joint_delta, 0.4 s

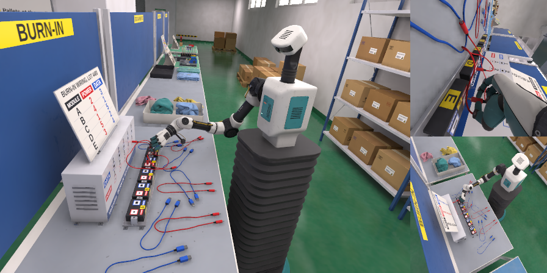R joints 10 25 97 61 -45 -102, 585 -299 920, 84 -16 -52, 24 97 9, 1, tips 16 35 107, 21 55 110, 7 46 62, -10 44 55, -22 42 50. Torso joints 402. Base. Camera 712 934 1619, -31 -84 -44, -95 31 8

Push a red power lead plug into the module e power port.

R497506501510502502499t502510495i500490494m500500500r500500500l500500500 B500500500
